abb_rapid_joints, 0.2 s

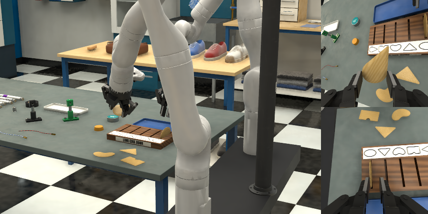R joints -4 12 -15 130 -44 40 106, 344 -131 109, 3 51 -86, 99 -13 -4, 18. L joints -12 14 -42 126 -54 11 122, 441 56 156, 39 -52 -76, -89 -1 -45, 44. Camera -436 1580 672, 41 -87 -28, -91 -42 -1
T_ROB_R: MoveAbsJ [-4.3,11.5,-14.9,129.7,-44.1,40.2,106.3], vmax, fine, tool0;
T_ROB_R: g_MoveTo 18.0;
T_ROB_L: MoveAbsJ [-12.5,13.7,-41.6,126.4,-53.5,11.1,121.9], vmax, fine, tool0;
T_ROB_L: g_MoveTo 44.0;

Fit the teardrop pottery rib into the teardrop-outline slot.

T_ROB_R: MoveAbsJ [-1.3,12.5,-10.8,123.5,-41.9,46.8,94.8], vmax, fine, tool0;
T_ROB_L: MoveAbsJ [-18.0,16.4,-49.0,126.4,-57.9,7.7,128.2], vmax, fine, tool0;
T_ROB_L: g_MoveTo 40.4;
